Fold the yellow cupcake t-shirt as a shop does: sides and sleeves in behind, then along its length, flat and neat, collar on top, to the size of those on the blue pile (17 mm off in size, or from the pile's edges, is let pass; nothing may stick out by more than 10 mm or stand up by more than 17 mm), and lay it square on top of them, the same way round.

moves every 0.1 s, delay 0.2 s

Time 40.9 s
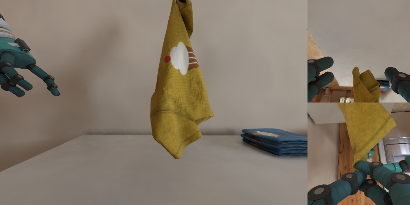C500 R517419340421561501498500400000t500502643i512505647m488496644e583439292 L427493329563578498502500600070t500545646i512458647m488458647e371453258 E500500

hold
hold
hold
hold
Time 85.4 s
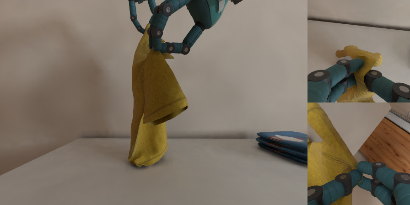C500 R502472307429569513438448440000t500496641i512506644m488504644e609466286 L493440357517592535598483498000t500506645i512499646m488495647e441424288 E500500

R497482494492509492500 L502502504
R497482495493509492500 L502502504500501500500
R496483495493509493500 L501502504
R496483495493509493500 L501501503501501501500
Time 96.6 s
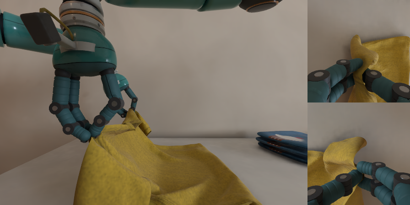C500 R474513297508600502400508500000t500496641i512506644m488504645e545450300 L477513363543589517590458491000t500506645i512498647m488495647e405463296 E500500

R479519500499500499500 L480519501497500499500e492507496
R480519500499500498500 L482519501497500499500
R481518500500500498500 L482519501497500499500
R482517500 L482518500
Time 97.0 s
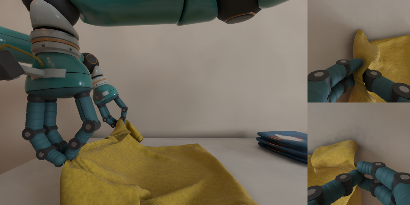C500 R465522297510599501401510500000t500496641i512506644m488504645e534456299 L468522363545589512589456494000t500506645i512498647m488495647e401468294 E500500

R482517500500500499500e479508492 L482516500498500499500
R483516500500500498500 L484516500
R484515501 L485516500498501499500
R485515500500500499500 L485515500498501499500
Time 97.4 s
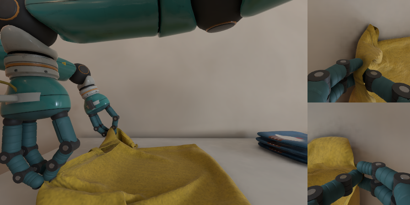C500 R457530297513599500401513500000t500496641i512506644m488504645e524461296 L460530364546588509589454495000t500506645i512498647m488495647e398472293 E500500

R485514500500500499500 L487513501499500499500
R486513500500500499500 L487513501499500499500
R487512500500500499500 L488513500498500499500
R489512500 L489513500
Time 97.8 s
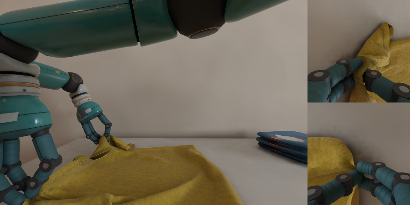C500 R450536297515599500401515500000t500496641i512506644m488504645e515466292 L454536364547588507588453496000t500506645i512498647m488495647e396476292 E500500

R490511500501500499500 L490510500
R493506500 L494506500
hold
hold
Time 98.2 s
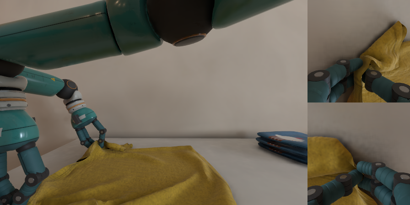C500 R445542298517599500401517500000t500496641i512506644m488504645e509471288 L449542364548587505588452496000t500506645i512498647m488495647e396479291 E500500

L501500500499500500500
hold
hold
hold
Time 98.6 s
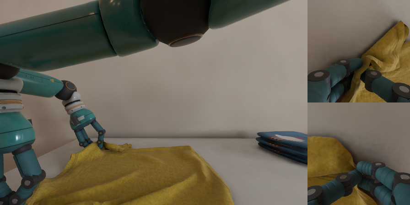C500 R445542297517598501401517500000t500496641i512506644m488504645e508471287 L448542364548587505588452497000t500506645i512498647m488495647e396480291 E500500

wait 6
E500508
E500532
E500565
E500595
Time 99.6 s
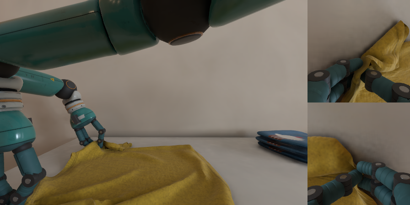C501 R445541297517599501401517500000t500496641i512506644m488504645e508471287 L448542364548587505588452497000t500506645i512498647m488495647e396479291 E500501

E500611
E500608
E500585
E500551
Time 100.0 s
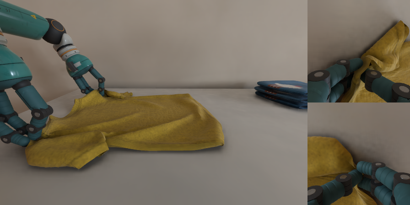C524 R445532296517599501401517500000t500496641i512506644m488504645e508461286 L448532363548587505588452497000t500506645i512498647m488495647e396470290 E500524

hold
hold
hold
hold
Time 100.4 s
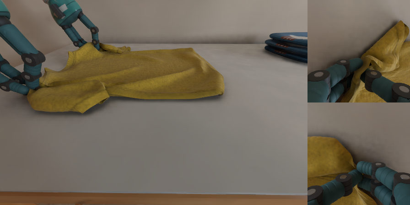C537 R445527298517599501401517500000t500496641i512506644m488504645e508456287 L448527364548587505588452497000t500506645i512498647m488495647e396464291 E500537

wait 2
R506496500 L505495500501500500500
R511491500499500501500 L510490499502500500500
R514487500499500502500 L513487499502500501500
R515487500 L514488499502500501500
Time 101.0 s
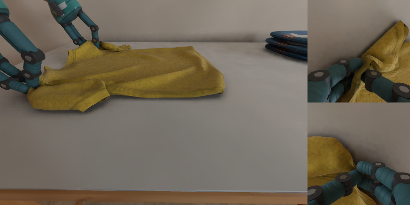C537 R446526298517598501402517500000t500496641i512506644m488504645e509455288 L449526364548587505588452496000t500506645i512498647m488495647e396464291 E500537

R516487500500501501500e519485510 L515487499502500501500
R516486499500501502500e520484510 L515486499502500501500
R518485499499500502500e522489511 L516484499503500501500
R518484500499500502500e523490510 L518484499503500501500
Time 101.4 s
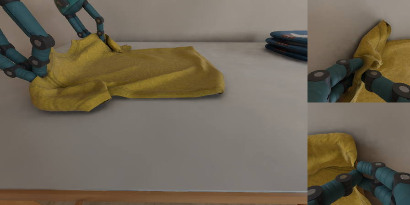C537 R453520298514599500401514501000t500496641i512506644m488504645e520448294 L456520363547588509588453495000t500506645i512498647m488495647e397460292 E500537

R519483500 L518483499503500501500
R520482500500500502500 L519481499503500501500
R521483499500500502500 L519482499503499501500
R521481499499500502500 L520481499503500501500
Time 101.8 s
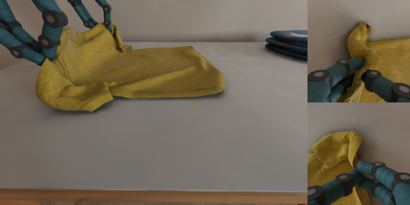C537 R460513297511599500401511501000t500496641i512506644m488504645e527444297 L463513363546588512589455493000t500506645i512498647m488495647e397456292 E500537

R521480499499500502500 L521480499503500501500
R522480500500500502500 L522479499504500501500
R523479500500500502500 L522478499504500501500e510483503
R523478500500501502500 L522479499504500501500e511485504
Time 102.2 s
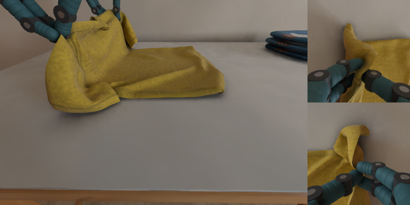C537 R469505297508600500400508501000t500496641i512506644m488504645e539440300 L471505363544588516590457491000t500506645i512498647m488495647e401452294 E500537

R524477499501500502500e528485499 L523478499504500500500e511488504
R524478499501500502500e530486498 L523479498503500500500
R523476500501500502500e529484496 L523474499504500499500
R524477499501500502500e527489496 L523477498504500499500
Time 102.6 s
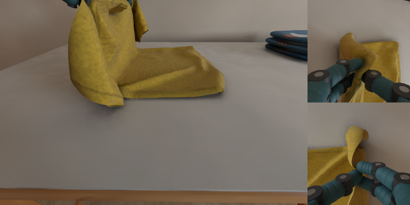C537 R479495297504600501400504501000t500496641i512506644m488504645e552434301 L481496363543588522590458489000t500506645i512498647m488495647e405446296 E500537

R524475499502500502500e528488494 L523475499504500499500
R525476499502500502500 L523477499504500500500
R525475500502500502500 L524474499505500500500
R525475499501500502500 L524475499504501500500
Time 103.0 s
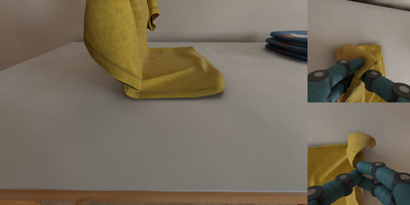C537 R489485297500600503400500501000t500496641i512506644m488504645e564428299 L491485362544586527590458486000t500506645i512498647m488495647e410441297 E500537

R525475499501500502500 L523475499504501499500
R525475500502499502500 L523475499505500499500
R524475500502499502500 L524475499505500499500
R524475499502500502500 L524476499504500499500
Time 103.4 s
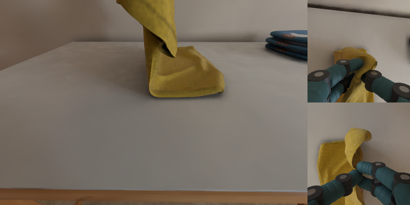C537 R500474297497600506400496501000t500496641i512506644m488504645e577424295 L502474362545584532589459483000t500506645i512498647m488495647e417435298 E500537

R524476499502500502500e525491485 L523476500504500500500
R525477499501500502500e525492484 L523476499504500500500
R524477499501500502500 L524477499504500499500
R524478499502500502500 L523478499504500499500
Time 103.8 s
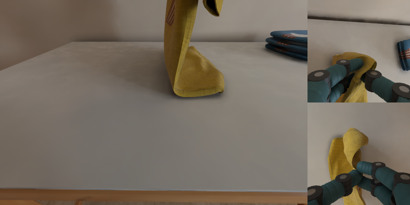C537 R511463296493599509400493500000t500496641i512506644m488504645e589421289 L512463362545581537589459480000t500506645i512498646m488495647e426430298 E500537

R524478500503500502500 L523477499505501499500
R523478500503500502500 L522478499505501499500
R523479499503500502500 L522479499505501498500
R522480499503499502500 L522481499505501498500
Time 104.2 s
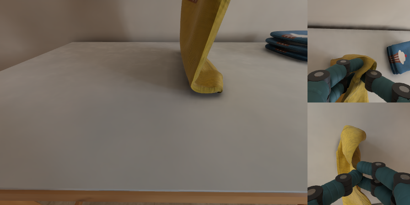C537 R522453296489599512401489500000t500496641i512506644m488504645e599419282 L522453361546578542589459477000t500506645i512498646m488495647e434426298 E500537

R522480499503499502500 L521481500505501498500
R521481500503500502500 L520481500505501498500
R521482500503500502500 L520482499505501498500
R520482499503499502500e514499484 L519483499504502498500
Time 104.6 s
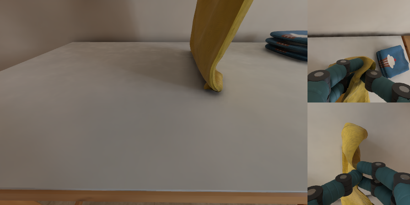C537 R531444296486598517401486498000t500496641i512506644m488504645e607419275 L532444361549574546587459473000t500506645i512498646m488494648e442422297 E500537

R519483499503499502500e513498484 L518483499504502498500
R518484500503500502500 L518485499504501498500
R517485500502500502500 L517485500504501498500
R517486499502500501500 L516486500504501499500
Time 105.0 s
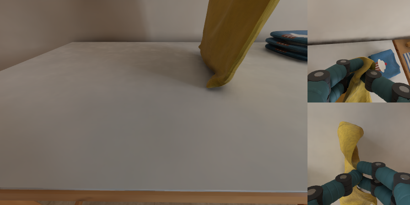C537 R540436296482596521402483497000t500496641i512506644m488504645e613419269 L540436361552569550585458469000t500506645i512498646m488494648e450420295 E500537

R516487499503500501500 L515487500504501499500
R515487500503500502500 L514488500503500499500
R514488500 L513488500503500498500
R512490500501500501500 L512490499503501498500
